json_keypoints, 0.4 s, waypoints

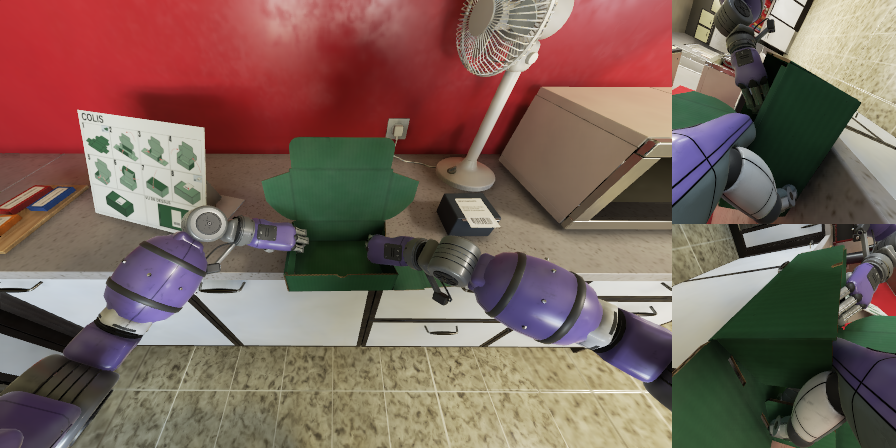R 498 -116 911, 73 -7 -68, 8 100 -2, 0, tips 13 33 125, 21 46 124, 4 48 123, -12 46 121. L 496 115 917, 46 -17 -87, 8 99 -15, 5, tips 17 -41 121, 21 -61 123, 4 -61 123, -12 -64 121. Base. Head 0 46. Camera 133 0 1386, 69 0 -72, 0 -100 0
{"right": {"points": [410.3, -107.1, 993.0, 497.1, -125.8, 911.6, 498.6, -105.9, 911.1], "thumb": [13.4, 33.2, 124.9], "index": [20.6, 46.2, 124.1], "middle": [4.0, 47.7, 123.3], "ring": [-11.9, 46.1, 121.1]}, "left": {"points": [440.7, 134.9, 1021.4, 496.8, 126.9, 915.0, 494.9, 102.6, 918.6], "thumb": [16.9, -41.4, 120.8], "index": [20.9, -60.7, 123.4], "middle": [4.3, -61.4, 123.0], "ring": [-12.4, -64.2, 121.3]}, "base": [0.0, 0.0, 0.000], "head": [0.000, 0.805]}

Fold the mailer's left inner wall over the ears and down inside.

{"right": {"points": [410.3, -106.7, 990.6, 497.0, -125.5, 909.2, 498.6, -105.6, 908.7], "thumb": [15.5, 50.3, 119.8], "index": [20.2, 39.3, 121.5], "middle": [4.5, 46.9, 123.0], "ring": [-11.9, 45.9, 120.3]}, "left": {"points": [440.6, 139.6, 1020.0, 496.8, 128.6, 914.1, 495.1, 108.9, 917.2], "thumb": [16.8, -60.4, 113.2], "index": [20.5, -47.3, 119.5], "middle": [4.2, -53.8, 121.6], "ring": [-12.5, -57.7, 120.5]}, "base": [0.1, 0.0, 0.000]}
